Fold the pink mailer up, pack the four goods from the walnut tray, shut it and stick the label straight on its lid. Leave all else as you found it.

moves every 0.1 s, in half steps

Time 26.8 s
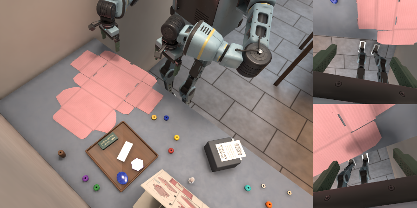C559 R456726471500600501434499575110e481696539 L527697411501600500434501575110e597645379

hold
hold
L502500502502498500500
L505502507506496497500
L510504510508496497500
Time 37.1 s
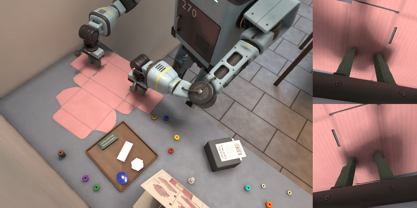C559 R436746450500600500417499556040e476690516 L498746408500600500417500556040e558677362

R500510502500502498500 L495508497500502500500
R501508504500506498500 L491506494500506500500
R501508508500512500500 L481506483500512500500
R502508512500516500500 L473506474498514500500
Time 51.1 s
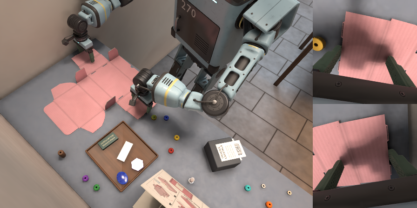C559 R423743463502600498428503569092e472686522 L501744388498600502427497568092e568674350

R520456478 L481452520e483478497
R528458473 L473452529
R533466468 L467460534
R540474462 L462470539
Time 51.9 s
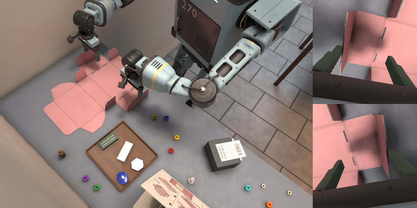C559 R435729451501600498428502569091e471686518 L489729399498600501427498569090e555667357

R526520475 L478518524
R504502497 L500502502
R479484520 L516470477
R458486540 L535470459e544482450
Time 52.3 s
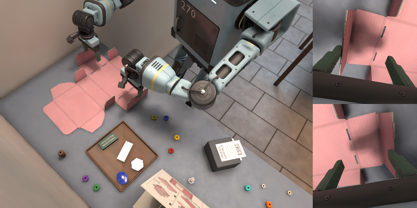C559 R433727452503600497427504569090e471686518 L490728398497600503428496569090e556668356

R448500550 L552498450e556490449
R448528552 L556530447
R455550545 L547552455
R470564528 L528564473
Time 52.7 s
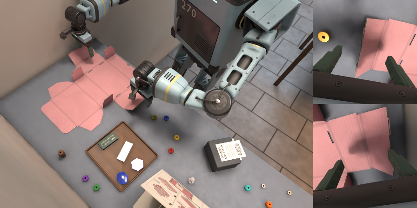C559 R423735462504600496427506569090e470683523 L501735388496600503427495569090e568669347

R491566508 L508566490
R517552483 L484552515
R535530467 L465532535
R542514460 L458512540
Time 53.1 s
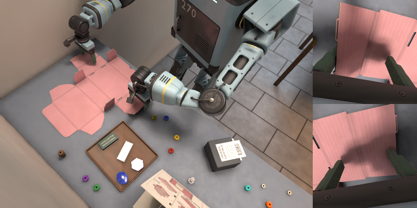C559 R427744458504600496427506568090e473687521 L497744392496600503428495569090e566674352

R540506462 L464504539
R532506472500502500500 L473506529e468498526
R521512482 L481512520
R510512490 L488510510
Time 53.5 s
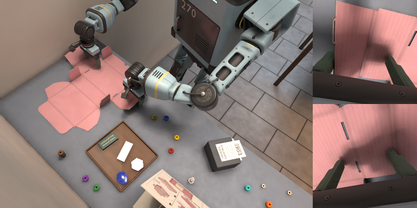C559 R433745453504600496428505569091e475689518 L491746397496600503427495569090e559674358

L495506505
R504504497
hold
hold
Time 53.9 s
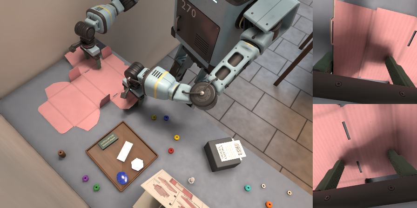C559 R433745453503600496428505569091e475690518 L491746398496600503427495569090e558674358

R502508500503496504500
R504512501507494507500
R510510500
R518508497 L500502500
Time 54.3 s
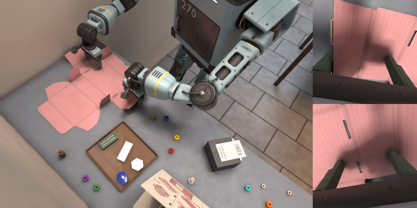C559 R434746453499600500426499567091e475690517 L491746398496600503427495569090e558674358

R528508495 L502500502
R535508494 L503500504
R539508493500502498500 L503500504
R539508493 L503500504
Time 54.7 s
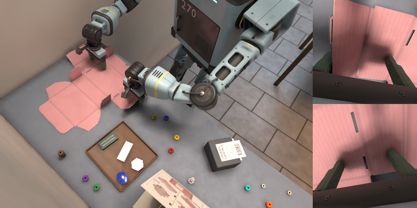C559 R439746451499600500427499568090e477692519 L491746398496600503427495569090e559675358

R533508494500502498500
R524508496
R516508497 L500500500
hold
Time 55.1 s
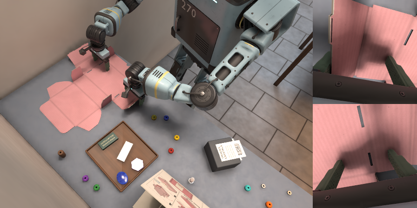C559 R444746450499600500427499569090e479693519 L492746398496600503428495569090e559675358

hold
hold
R485468507 L500502500500498500500
R462430517
R434410530503500504500 L500498500500500500500
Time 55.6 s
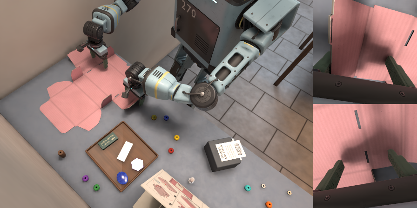C559 R440739452500600500427500568090e476690520 L492746398496600503427495568090e559675358

R424424542507500507500
R425460548510500508500
R434498550507500507500
R448528542
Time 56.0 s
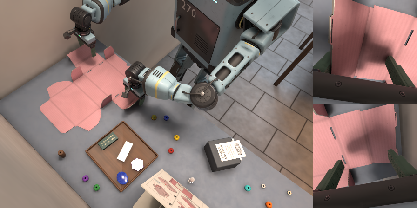C559 R425729462495600505427492568090e470683522 L492746398496600503427495568090e559675358

R463542531
R482554515495500495500
R498556502490500490500
R516546485488500488500
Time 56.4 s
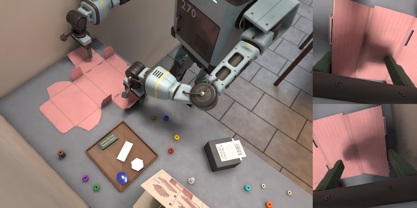C559 R420738466497600503427496568090e471684523 L492746398496600503427495568090e559675358

R529530470488500490500
R540518462493500493500
R542508460
R542506460
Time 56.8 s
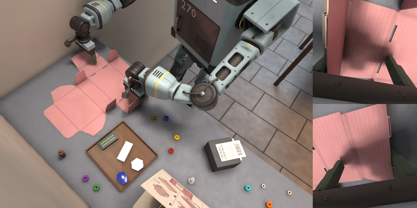C559 R427744459503600497427504569092e474688521 L492746398497600503427496568091e559675358

R544512460
R534514472
R518510487
hold
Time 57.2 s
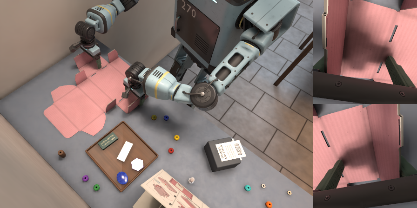C559 R433746453503600497427505568090e475690518 L492746398496600503427495568090e559675358

hold
hold
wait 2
R498500500
hold
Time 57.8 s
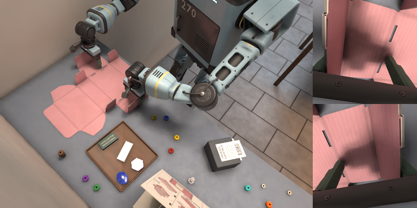C559 R433746453504600496427505568090e476690518 L492746398496600503427495568090e559675358

hold
hold
R502500487 L493502497
R506500475 L485502497
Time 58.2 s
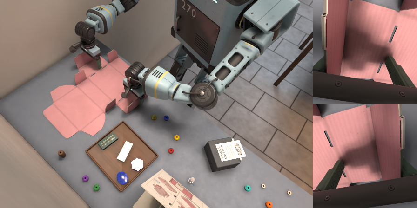C559 R433745451503600496427505568090e475690517 L491746398496600503427495568090e559675358

R509502470 L483500495
R508502474 L485498495
R507496484 L491494497
R509486492 L495486505
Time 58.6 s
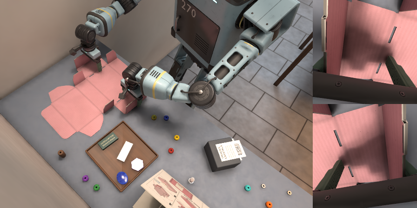C559 R434745448503600497428504569092e475690513 L489745397497600503427496568091e557674360

R512478498e494492509 L498478511
R516474499 L499472516
R518472497 L497470519
R520474497 L497470519
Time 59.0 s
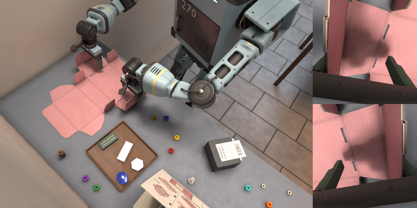C559 R437739448503600497427504569091e474689516 L489740399497600503427496568091e556672359

R519474495 L494472521
R521476494 L492474524
R523478490 L488476524
R524480484 L484480525
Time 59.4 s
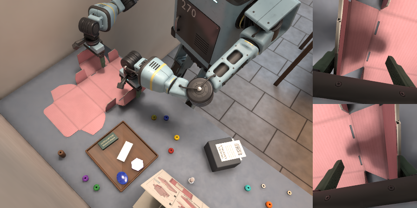C559 R440734446502600497427504569091e474689516 L487734403497600503427496568091e554670360

R525484479 L480484524
R525490479 L480488524
R519494482 L481492520
R512496488 L488494512
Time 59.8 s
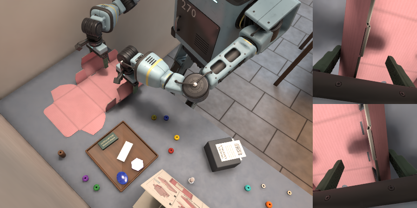C559 R445731443503600497427505569091e475690514 L483732407497600503427495568090e550669364

R495496505 L507494493
R478490522 L526488475e522492466
R464472535 L541466466e532482450
R459452534 L547442469
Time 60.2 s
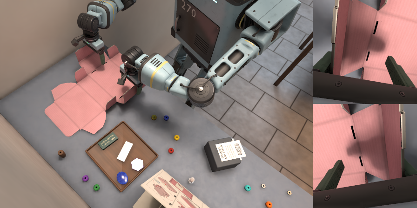C559 R439727448503600496427505569090e473688516 L489726402496600503427495568090e554667358

R461432519e462452513 L545432490
R467426498e449434501 L542436517498500500500
R469454473504500499500e462450470 L545466547489500506500
R469492453506500497500 L548498565478500514500
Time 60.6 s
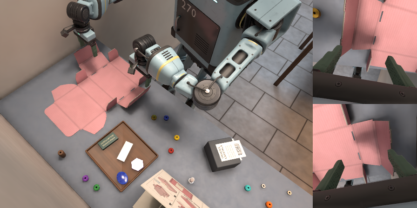C559 R432715445504600498427504569090e465677515 L499716408492600498427496569090e557664352

R471514438509498496500 L550518574471500519500
R469518430512500498500 L542520574468498524500
R471526430512500498500 L528528564466498526500
R472534436509500496500 L517534550468498526500
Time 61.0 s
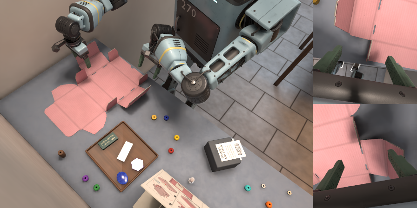C559 R426720431507600506427501568090e464672494 L507721422474593473427499568090e550669363

R478544447508500497500 L507546537472500523500e470520562
R485554460506500497500 L496562525476500523500e480524556
R489564473 L490572514481500518500e492528548
R494564487 L486568499490500510500e503524526
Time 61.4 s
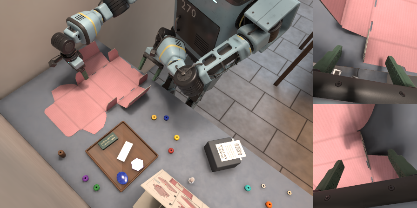C559 R423732423510599510427501568090e467667476 L506735427461582458427500568090e546674376

R500558498500500502500 L481556485
R505548503 L482542481
R505530503 L485526484
R503514504 L492512491
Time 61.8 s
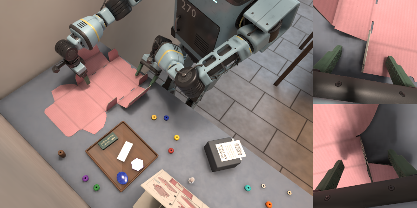C559 R424741424509599510427500568090e470668472 L502743423461582458427500568090e547677376

L497504496
R500500500
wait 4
L500498500
hold
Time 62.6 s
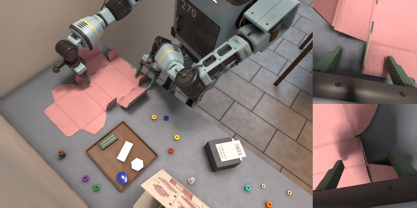C559 R424741424509599510427500568090e470668472 L502743423461582458427500568090e547677376

hold
R500500500500500500460 L500500500500500500460
R497500496498500500460 L494500499500500500460
R493500495498500502460 L487500496500500500460
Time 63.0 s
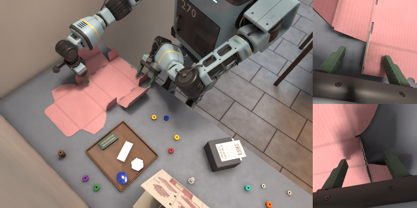C559 R423741423509599509427500568066e470668472 L502743423461582458427500568070e547677376

R495500497498498502460 L489500496500500500460
R498500498498498500460 L498500498500500500460
R500502500500500500463 L500500500500500500460
hold
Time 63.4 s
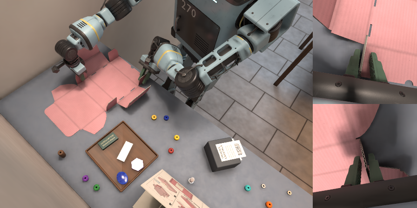C559 R423741423508599509427500568016e470668472 L500743423461582458427500568020e547676376

hold
hold
hold
hold
R500500502495500505500 L502500500505500493500
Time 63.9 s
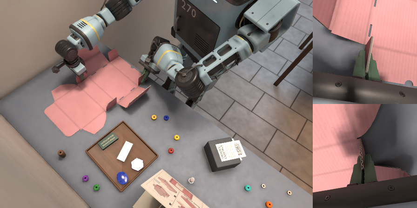C559 R423741423508599509427500568002e470668472 L500743423461582458427500568002e547676376

R503498506488500512500 L502498500512500488500
R505496507482500515500 L502496498517500483500e504488477
R507496507479500520500 L502496498521500480500
R509494506476500525500 L501496496526500475500
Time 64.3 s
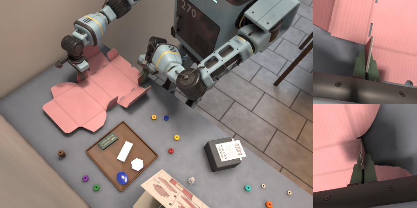C559 R424740424497600497427500568002e469678488 L500742422470590468427500568002e548674371

R512494508472498527500 L501494496530500472500
R514494512465498533500 L501494494535500465500
R517494513460500538500 L499494492542500460500
R519496515456500540500 L499494492543498458500e509494482
